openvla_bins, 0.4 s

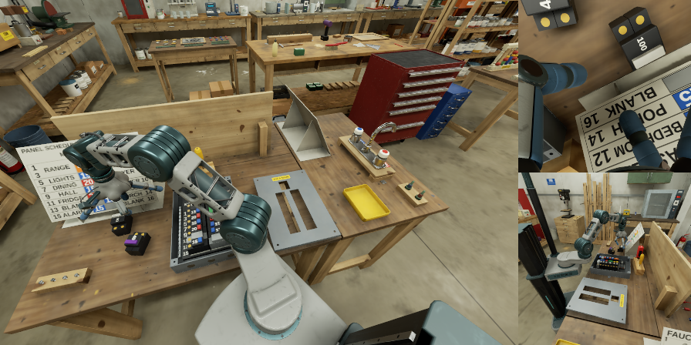R -498 119 735, -8 67 74, -53 -66 54, 53, tips 0 -36 158, 124 0 138, 0 36 158, -124 0 138. Base. Head -43 46. Camera 751, 0 -70 -72

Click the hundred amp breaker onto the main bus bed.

85 152 137 134 165 156 84 128 128 128 128 128 128 128 128 128 128 128 128 128 128 128 128 128
